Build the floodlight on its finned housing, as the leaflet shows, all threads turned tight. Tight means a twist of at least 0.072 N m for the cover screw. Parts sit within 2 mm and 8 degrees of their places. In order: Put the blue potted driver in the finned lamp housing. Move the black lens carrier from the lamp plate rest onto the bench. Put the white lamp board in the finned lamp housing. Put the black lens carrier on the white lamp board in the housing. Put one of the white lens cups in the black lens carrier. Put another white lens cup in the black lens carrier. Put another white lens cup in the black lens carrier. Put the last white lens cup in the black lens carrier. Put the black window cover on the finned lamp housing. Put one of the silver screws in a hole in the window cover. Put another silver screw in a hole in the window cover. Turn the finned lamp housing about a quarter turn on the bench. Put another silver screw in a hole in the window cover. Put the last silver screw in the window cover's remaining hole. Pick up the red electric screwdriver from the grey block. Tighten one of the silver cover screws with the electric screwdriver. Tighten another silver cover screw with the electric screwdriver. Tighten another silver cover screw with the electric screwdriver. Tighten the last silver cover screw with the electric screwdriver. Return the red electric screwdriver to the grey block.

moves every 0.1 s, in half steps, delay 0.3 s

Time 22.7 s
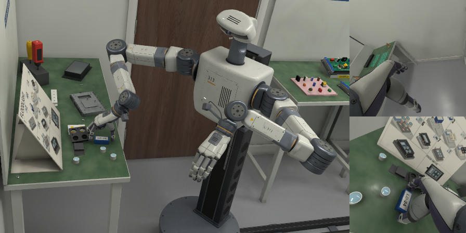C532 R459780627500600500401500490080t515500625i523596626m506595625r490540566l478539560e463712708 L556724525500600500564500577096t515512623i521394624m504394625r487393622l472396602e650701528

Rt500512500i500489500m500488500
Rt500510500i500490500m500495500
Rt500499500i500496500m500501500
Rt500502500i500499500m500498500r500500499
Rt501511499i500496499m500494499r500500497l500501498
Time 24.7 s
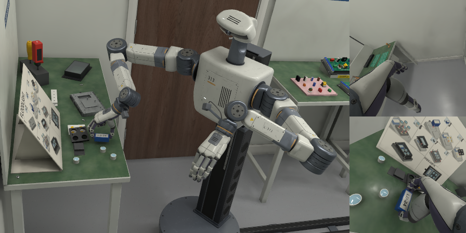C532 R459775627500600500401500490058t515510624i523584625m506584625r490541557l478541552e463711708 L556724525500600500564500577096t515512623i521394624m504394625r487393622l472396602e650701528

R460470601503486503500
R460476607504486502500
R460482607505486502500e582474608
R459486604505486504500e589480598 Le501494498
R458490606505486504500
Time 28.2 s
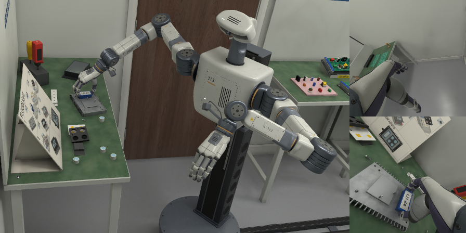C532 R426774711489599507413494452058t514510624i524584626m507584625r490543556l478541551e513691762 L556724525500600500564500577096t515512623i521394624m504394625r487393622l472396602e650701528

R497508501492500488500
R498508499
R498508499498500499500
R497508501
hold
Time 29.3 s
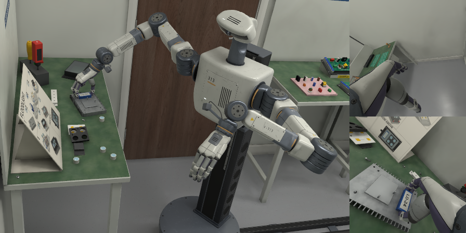C532 R425777712501600498413500452059t515510624i524583625m506583625r490543556l478541551e509690760 L556724525500600500564500577096t515512623i521394624m504394625r487393622l472396602e650701528

Rt500496500i500505500m500506500
Rt500493500i500508500m499510500r500498504l500499502
Rt500495500i500506500m499510500r500499503l500498505
Ri500503500m499508500r500498507l500499504
Rm500505500r500500504
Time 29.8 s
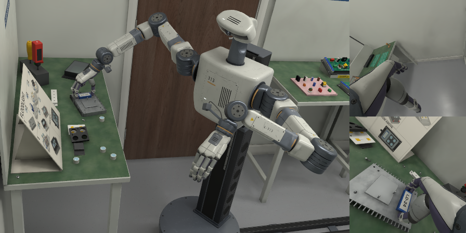C532 R425777711501600498412500452067t515505624i524588626m507586625r490543556l478541551e509690760 L556724525500600500564500577096t515512623i521394624m504394625r487393622l472396602e650701528

Rt500501500r500500504l501500502
Rm500501501r500500502
Rm500499501r500500502l500500502
Rm500498501l500500502
Rm500498500r500499501
R500498500m500497500r500499501
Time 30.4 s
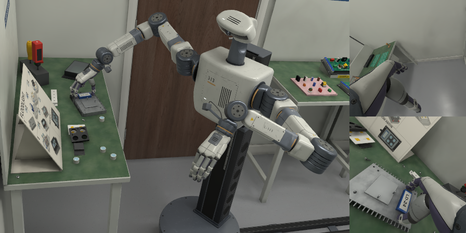C532 R425777712501600498412500452077t515502624i524592626m506596625r490541564l479540557e509690760 L556724525500600500564500577096t515512623i521394624m504394625r487393622l472396602e650701528

R500488500m500497500r500499501l500499501
R500476500m500497500
R500464500
R502462492500490500500t500493500i500507500m500506500l501500500
R503464479498470499500
R502470461495452496500
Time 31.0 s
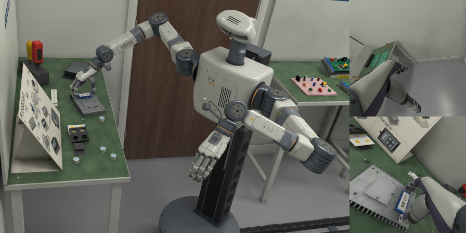C532 R425774712501600498412500452075t515502624i524592626m506593625r490540566l478539559e510690760 L556724525500600500564500577096t515512623i521394624m504394625r487393622l472396602e650701528

R503476444494438495500
R504482434494430495500
R506486430495428496500
R506490428495428496500
R506494428496428494500
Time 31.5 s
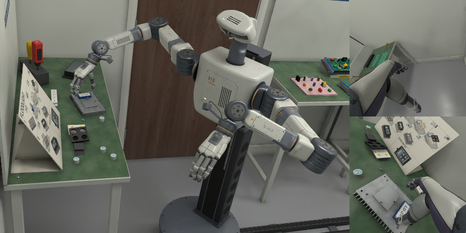C532 R426766703505600496434500425089t515495624i524599626m506599625r490540566l479539559e509695761 L556724525500600500564500577096t515512623i521394624m504394625r487393622l472396602e650701528

R506496428496428494500
R505496427498428495500
R506496426499430493500
R506498426501430494500
R507500426501430494500
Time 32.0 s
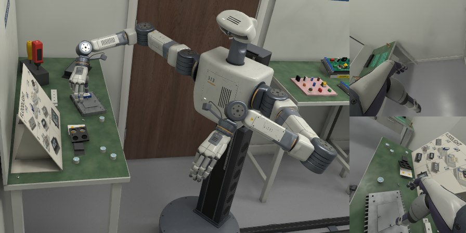C532 R428764685512599497491498400089t515495624i524599626m506599625r490540566l479539559e492702751 L556724525500600500564500577096t515512623i521394624m504394625r487393622l472396602e650701528

R507500426501428494500
R507502426503430493500
R508502425505430494500e437500388
R508504425505428494500e449496382
R507504426504430495500
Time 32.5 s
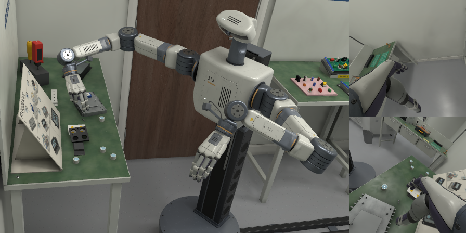C532 R430763665516598508556497417089t515495624i524599626m506599625r490540566l479539559e470703725 L556724525500600500564500577096t515512623i521394624m504394625r487393622l472396602e650701528

R510506425504428495500
R509506427506430496500
R510508425506428496500
R510512425507428499500e494504374
R511516428507430499500e504502381
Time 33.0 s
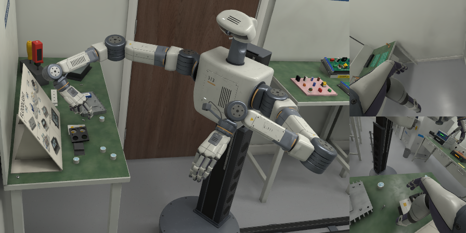C532 R432764649513597519592496460089t515495624i524599626m506599625r490540566l479539559e460704701 L556724525500600500564500577096t515512623i521394624m504394625r487393622l472396602e650701528

R510518430506430501500e510500386
R509522442506438501500e516496404
R505526460506448501500
R502522481504466502500
hold
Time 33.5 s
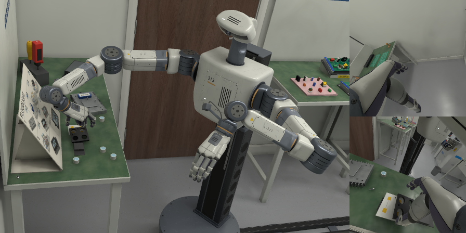C532 R434768631499596529598495520089t515495624i524599626m506599625r490540566l479539559e460705670 L556724525500600500564500577096t515512623i521394624m504394625r487393622l472396602e650701528

R500504500
hold
hold
R503510499498504499500
R504520500497506501500
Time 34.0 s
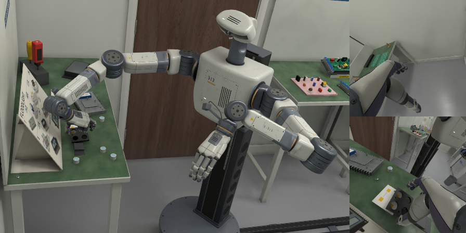C532 R434771627492595530592495539089t515495624i524599626m506599625r490540566l479539559e462705661 L556724525500600500564500577096t515512623i521394624m504394625r487393622l472396602e650701528

R502528505
R498528508
R497526507
R498520505
R499510502
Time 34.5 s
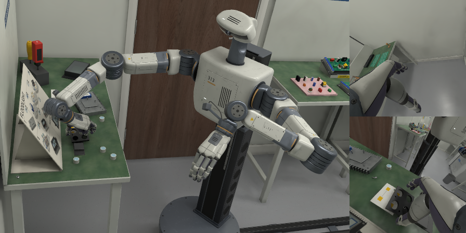C532 R434776628492595529593496537089t515495624i524599626m506599625r490540566l479539559e462708661 L556724525500600500564500577096t515512623i521394624m504394625r487393622l472396602e650701528

hold
hold
Rt500512500i500489500m500488500
hold
Rt500506500i500490500m500495500
Ri500502500
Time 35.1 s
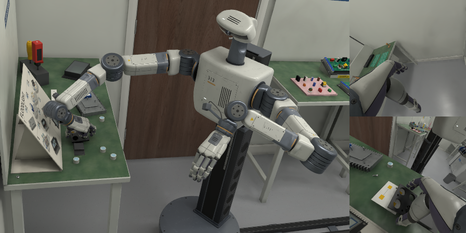C532 R434779629493595529593496537089t515495624i524599626m506599625r490540566l479539559e462709661 L556724525500600500564500577096t515512623i521394624m504394625r487393622l472396602e650701528

Rt501509501i499500500m500497500r500500499l500500499
Rt501516500i499496500m500493499r500500497l500500497
Rt501519500i499492500m500490499
Rt500517500r500500497l501500497
Rt500518499i500491500m500489499r500500497l501501497
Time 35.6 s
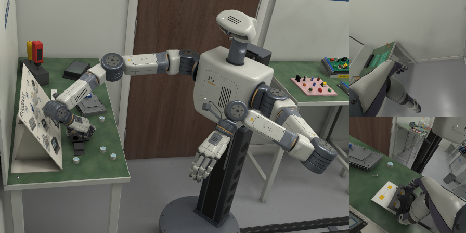C532 R434779629492595529593496537073t515503624i524592626m506591626r490540566l479539559e462709661 L556724525500600500564500577096t515512623i521394624m504394625r487393622l472396602e650701528

Rr500500497
Rr500500497l500500498
Rr500501497l500500498
hold
hold
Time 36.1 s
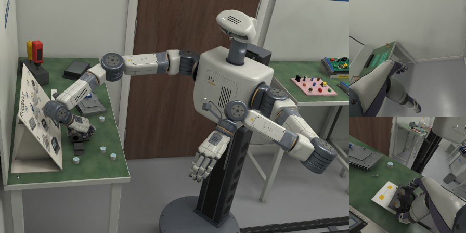C532 R434779629492595529593496537071t515504624i524590625m506590625r490540560l479540554e462709661 L556724525500600500564500577096t515512623i521394624m504394625r487393622l472396602e650701528

R501492498r499501498l500501499
R502484496
R501474494
R503470497498500499500r500502499l500501499
R520468514492500498500
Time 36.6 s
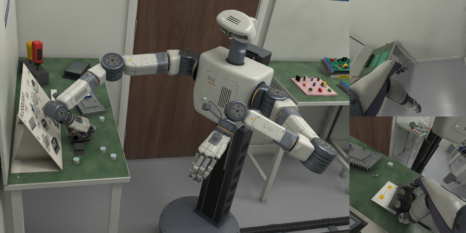C532 R434778628493595529593496537071t515504624i524590625m506590625r490541558l479540552e462709661 L556724525500600500564500577096t515512623i521394624m504394625r487393622l472396602e650701528

R540474534486500496500e482468588
R560486556480498495500e483470620
R575500567475498493500e492482637
R582514571474500490500e503496638
R579528567474500490500
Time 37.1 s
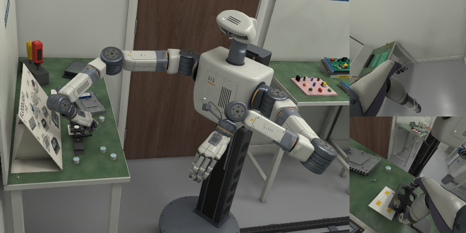C532 R439771631494597523593497537071t515504624i524590625m506590625r490543556l478542551e459702677 L556724525500600500564500577096t515512623i521394624m504394625r487393622l472396602e650701528

R561534550479498493500
R540534534485498495500
R519524515491500496500
hold
hold
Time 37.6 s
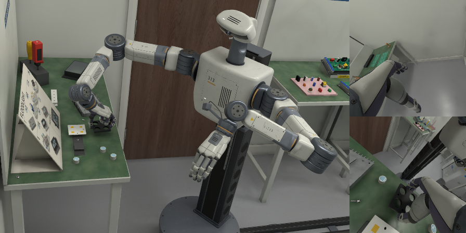C532 R456776645498600504592500539071t515504624i524590625m506590625r490543556l478542551e461703701 L556724525500600500564500577096t515512623i521394624m504394625r487393622l472396602e650701528

hold
R500510500
R497520501498498499500
R497522501
R500516500
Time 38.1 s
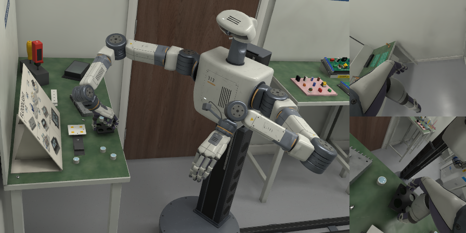C532 R459779647500600500592500539071t515504624i524590625m506590625r490543556l478542551e461704705 L556724525500600500564500577096t515512623i521394624m504394625r487393622l472396602e650701528

hold
R500506500500500500500
hold
hold
Rt500514500i500494501m500493500
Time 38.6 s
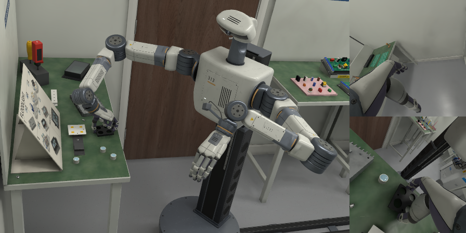C532 R459782647501600499592500540071t515504624i524590625m506590625r490543556l478542551e461705704 L556724525500600500564500577096t515512623i521394624m504394625r487393622l472396602e650701528

Rt500505500i500498500m500498500
Rt500499500i500501500m500501500
Rt500497500i500503500m500503500
Rt500495500i500505500m500505500
Rt500494500i500508500m500508500r500498503l500499504
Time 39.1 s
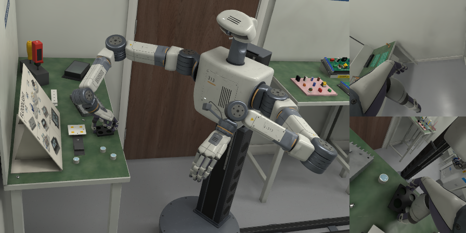C532 R458782647501600499592499540073t515502624i524590625m507590625r490543556l478542551e461705704 L556724525500600500564500577096t515512623i521394624m504394625r487393622l472396602e650701528

Rt500496500i500508499m500508500r500497504l500499503
Rt500499500i500506499m500507501r500499505l501498506
Ri500501500m500507501r500499503l500499503
Ri500498500l500500503
Rr500500502l500500502
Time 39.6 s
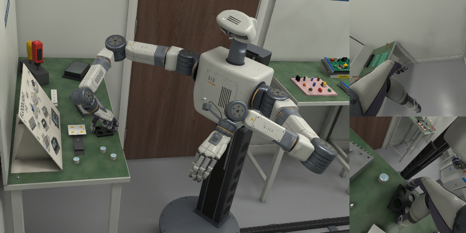C532 R458782647501600499592499540086t515496624i524598625m507595624r490541559l478540554e461705704 L556724525500600500564500577096t515512623i521394624m504394625r487393622l472396602e650701528

Ri500498500r500500502
Rr500500502
Rr500500502l501500501
R502500501m499505501r500500502
R502490501r500500502
R499478502
R499466502m500497499
R500470500m501496499
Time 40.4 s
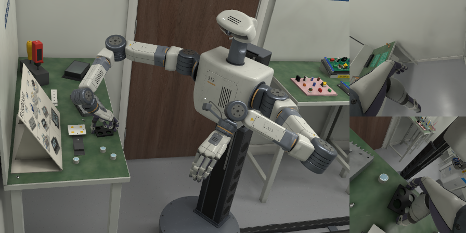C532 R459782647502600499592499540086t515497624i524597625m506599625r490540565l479539559e461705704 L556724525500600500564500577096t515512623i521394624m504394625r487393622l472396602e650701528

R501482498m501496499
Rm500498500
hold
hold
hold
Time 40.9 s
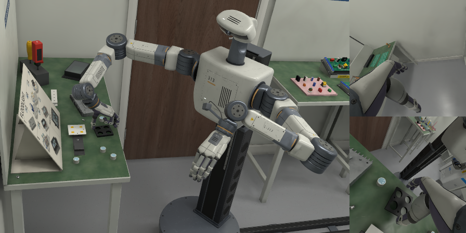C532 R459776647501600499592500540086t515497624i524597625m506598625r490540566l479540559e462704706 L556724525500600500564500577096t515512623i521394624m504394625r487393622l472396602e650701528

Rt501499500i499502500m500494500
Rt500496500i496505500m499473492
Rt500493499i493507499m499453471
Rt500493499i493506499m500457455
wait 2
Rm501498493
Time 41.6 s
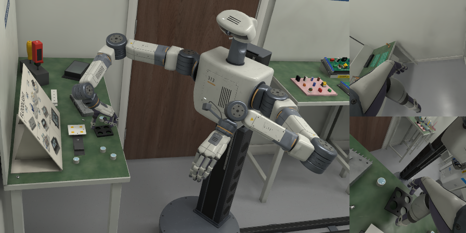C532 R458776647501600499592500540077t515493624i520602625m505567615r490540566l479540559e462704706 L556724525500600500564500577096t515512623i521394624m504394625r487393622l472396602e650701528

Rm501500495
R500500500500504500500t500505501i499495501m500500496
R496494498500520500500t500511501i499489501
R494488499500538500500t500514501i500485500
R487484499500556500500t500511498i500487494e509492533
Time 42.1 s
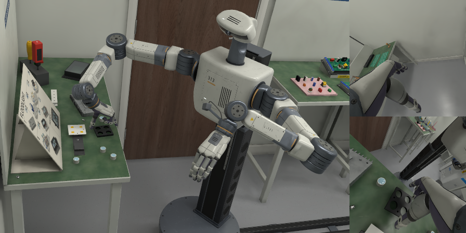C532 R458776647501600499592500540071t515488623i516605624m506543576r490540566l479540559e462704706 L556724525500600500564500577096t515512623i521394624m504394625r487393622l472396602e650701528

R484484497500566500500t500510492i500488487e511490538
R480486495500570500500t500508489i500495492
R477488496500570500500t500503494i500497493
R476490495500570500500t500503493
R476490495500570500500t498502498i500499498
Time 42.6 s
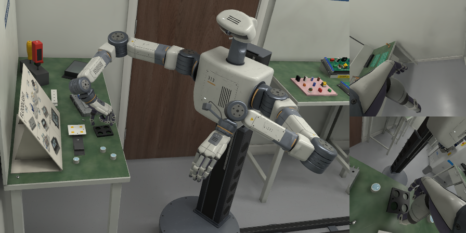C532 R456773646500600499600500505043t515506622i515584619m506543574r490540566l479540559e463702711 L556724525500600500564500577096t515512623i521394624m504394625r487393622l472396602e650701528

R477492494500570500500t499502497
R477492494500570500500t500501498
R477494494500572500500
R476494495499572502500
R476494495499572502500
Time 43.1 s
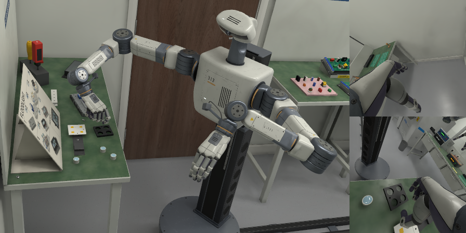C532 R450771645500600500585500447035t514512612i515581612m506543574r490540566l479540559e468703722 L556724525500600500564500577096t515512623i521394624m504394625r487393622l472396602e650701528

R476494495500570500500
R477496494500570500500
R477496494500570500500
R477496494500570500500
R475496493500570500500
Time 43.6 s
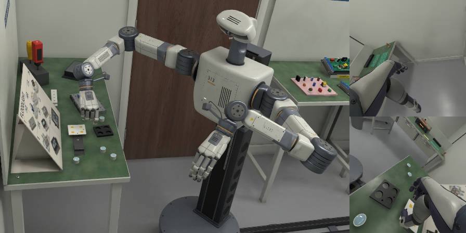C532 R444769644500600500537500407035t515513610i515581612m506543574r490540566l479540559e474703732 L556724525500600500564500577096t515512623i521394624m504394625r487393622l472396602e650701528

R475498493500572500500
R475498493500572500500
R477500494500572500500
R476502495500572500500
R474502495500572500500
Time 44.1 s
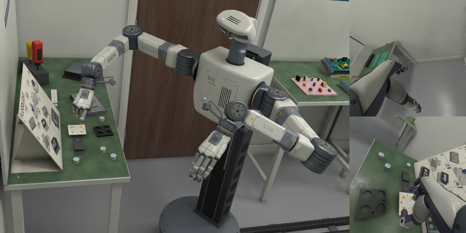C532 R438769642500600501477501403035t515513610i515581612m506543574r490540566l479540559e478703737 L556724525500600500564500577096t515512623i521394624m504394625r487393622l472396602e650701528

R472502494500572500500
R475506493500572500500
R478512494500570500500
R485512495500560500500
R492510498500544500500
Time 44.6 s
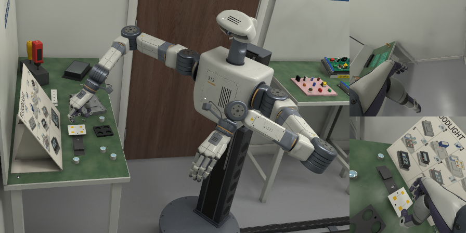C532 R432769641501600501425501434035t515513610i515581612m506543574r490540566l479540559e475703734 L556724525500600500564500577096t515512623i521394624m504394625r487393622l472396602e650701528

R496506500500524500500
R500504500
hold
hold
hold
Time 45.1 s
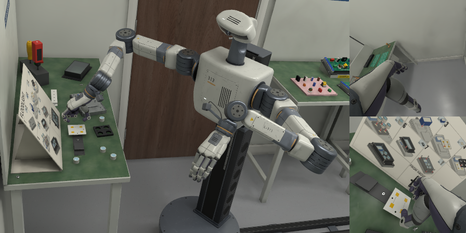C532 R428771640501600500404501473035t515513610i515581612m506543574r490540566l479540559e471704727 L556724525500600500564500577096t515512623i521394624m504394625r487393622l472396602e650701528

R502516501t500495508i500505507
R503530499
R503532499
R502524501t500499501i500500501
R502520501
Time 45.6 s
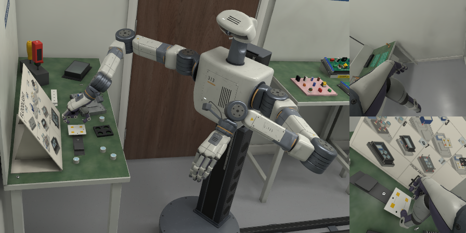C532 R429774640501600500404501473041t515509617i515586618m506543574r490540566l479540559e470705726 L556724525500600500564500577096t515512623i521394624m504394625r487393622l472396602e650701528

R500520500
R500516500
R500512500
hold
hold
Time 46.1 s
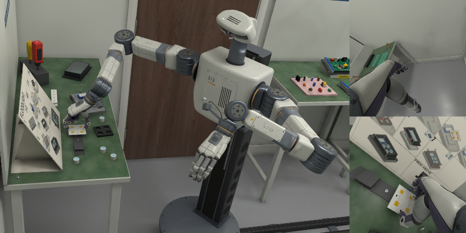C532 R429779640501600500404501473042t515508618i515586619m506543574r490540566l479540559e470705725 L556724525500600500564500577096t515512623i521394624m504394625r487393622l472396602e650701528

Rt500502497i500496495
Rt500503499i500497500
R500504500t501506499i501494500m500500498r500500498l500500499
Rt500508500i501492501m500500497r500500497l500500497
Rm500500497
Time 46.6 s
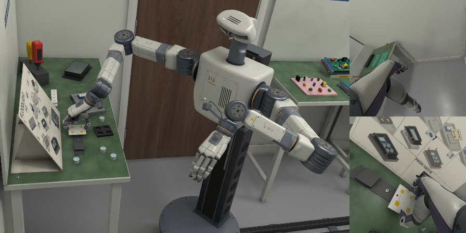C532 R429780640501600500404501473041t515508616i515585616m506543574r490540566l479540559e470706725 L556724525500600500564500577096t515512623i521394624m504394625r487393622l472396602e650701528

Rm500500497r500500497l501501498
Rm500500497r500500497l501501498
hold
Rm501500497r500500497l500500498
hold
R500500500m500500497r500501497l500500498
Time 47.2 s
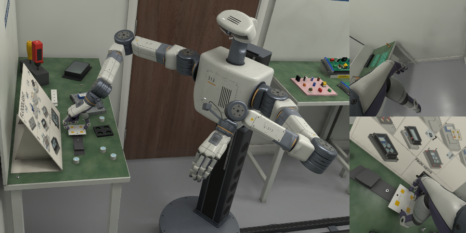C532 R429780640501600500404501473041t515509617i515585618m506544570r490540562l479540556e470706725 L556724525500600500564500577096t515512623i521394624m504394625r487393622l472396602e650701528

R500492500
R500482500m500500497l500501498
R498470499m500501498r499501498
R501464507500490500500
R503464523501470503500
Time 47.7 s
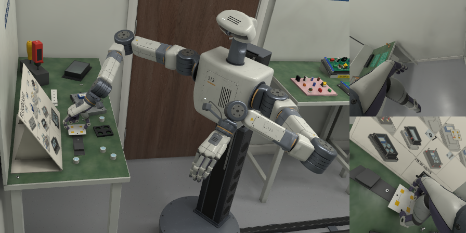C532 R429779640501600500404501473040t515509617i515585618m506544565r490541558l479541553e470706725 L556724525500600500564500577096t515512623i521394624m504394625r487393622l472396602e650701528

R503466546499452502500m500501499r500502499
R506472564500438500500
R507476576498432499500
R505482575497434501500
R505486571497438501500e552490550
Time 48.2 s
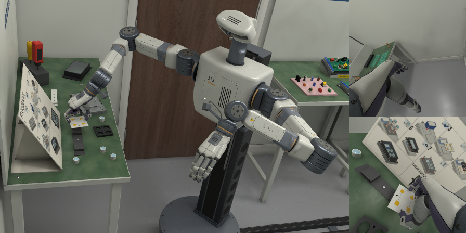C532 R429771646501600501412501452041t515509617i515585618m506545563r490543556l478541551e475703733 L556724525500600500564500577096t515512623i521394624m504394625r487393622l472396602e650701528

R504492568499440502500e545498541
R505494566499440502500e535504529
R506494569497438501500e528506521
R506496573498434499500e520510518
R507498576498432499500e513512506
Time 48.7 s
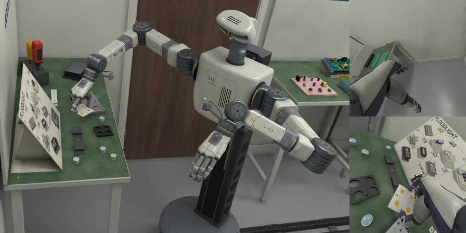C532 R431767665499600500455499411041t515509617i515585618m506545563r490543556l478541551e491700750 L556724525500600500564500577096t515512623i521394624m504394625r487393622l472396602e650701528

R508500578498428499500e504512502
R507504580496426498500e493514492
R506510582498424499500e482506487
R506516569498434499500e476502480
R504522548500448500500
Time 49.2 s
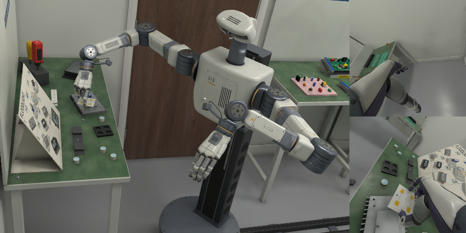C532 R433766683500600498506497400041t515509617i515585618m506545563r490543556l478541551e494702752 L556724525500600500564500577096t515512623i521394624m504394625r487393622l472396602e650701528

R502520525501466498500
R501512512501482498500
hold
hold
R500500500502500501500
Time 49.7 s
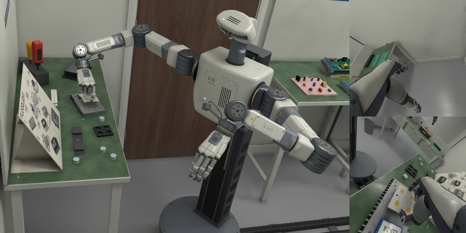C532 R434770696502600496549495413041t515509617i515585618m506545563r490543556l478541551e489704748 L556724525500600500564500577096t515512623i521394624m504394625r487393622l472396602e650701528

hold
hold
R499506497509500495500
R498512495517500492500
R496514494514500493500
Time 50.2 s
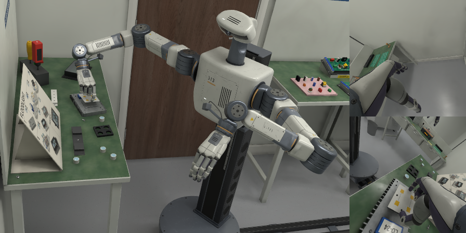C532 R434770696502600496550496413041t515509617i515585618m506545563r490543556l478541551e488704748 L556724525500600500564500577096t515512623i521394624m504394625r487393622l472396602e650701528

R499514497
R500512500
R501512503
R500512500
R500512500
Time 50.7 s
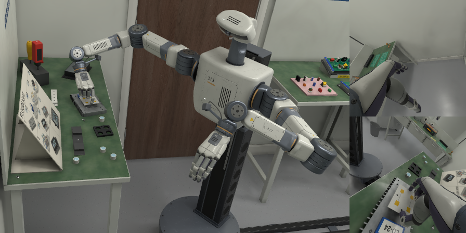C532 R433773695506600505549501413041t515509617i515585618m506545563r490543556l478541551e485703745 L555724525500600500564500577096t515512623i521394624m504394625r487393622l472396602e650701528

R500510500
R500510500
hold
hold
hold
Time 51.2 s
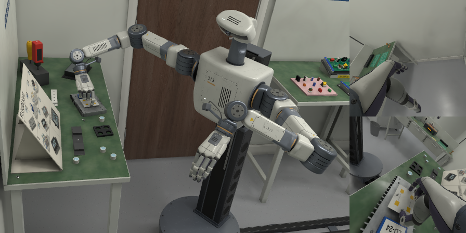C532 R433776695506600504549501413041t515509617i515585618m506545563r490543556l478541551e485703744 L556724525500600500564500577096t515512623i521394624m504394625r487393622l472396602e650701528

R500496500t500503500i500496500
R500494500t499500500i500501500
R500492500t500498504i500502504
R500490500t501498505i500503505
Rt500498504m500499504r500499502l500499502
Rt500499501m500499506r500498506l500499503
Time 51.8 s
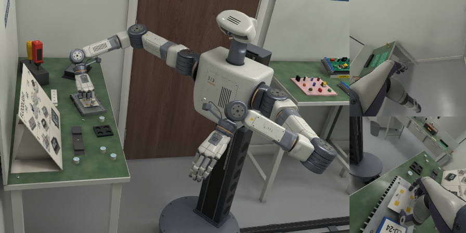C532 R433776695506600504549501413042t515509618i515587619m506545563r490543556l478541551e484703744 L556724525500600500564500577096t515512623i521394624m504394625r487393622l472396602e650701528

R500500500t500498500m500500506r500499504l501497504
Rt500498500m500500506r500497504l501499505
Rm500499505r500498504
R500488500m500499504l500500503
R500470500r500500502
